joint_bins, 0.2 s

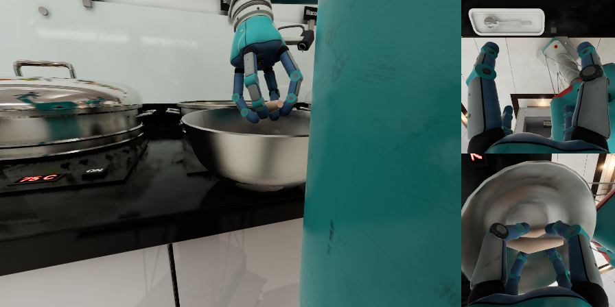R joints 116 113 -105 140 -53 90 135, 214 -352 968, -30 18 -94, 3 98 18, 34, tips 0 -25 123, 23 0 123, 0 22 123, -22 0 123. L joints 138 29 -94 65 -42 98 -28, 419 -2 1173, 0 0 -100, 0 -100 0, 126, tips 0 73 123, 73 0 123, 0 -73 123, -73 0 123. Torso joints 359. Camera 124 -81 993, 47 -82 -31, -87 -50 0

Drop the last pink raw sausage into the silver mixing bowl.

114 124 120 134 117 111 128 104 128 128 128 128 128 128 128 128 128 127 128 128 128 128 128 128 128 128 128 255 128 128 128 128 128 128 128 128 128 128 128 128 128
